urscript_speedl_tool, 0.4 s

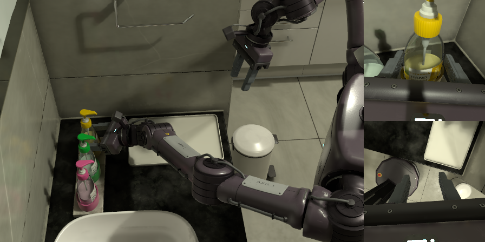R 161 874 964, -24 97 -11, -41 0 91, 50. L -282 1131 980, -91 34 24, 26 1 97, 72. Base. Camera 2014, 0 73 68, 100 0 0

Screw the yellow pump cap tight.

speedl(in_tool([0.000, -0.001, 0.000, 0.00, 0.00, 0.00]), a=5) # right
rq_move(139) # right
speedl(in_tool([-0.007, -0.003, -0.200, 0.00, 0.00, 0.00]), a=5) # left
rq_move(87) # left
set_base([0.000, 0.000, 0.000])
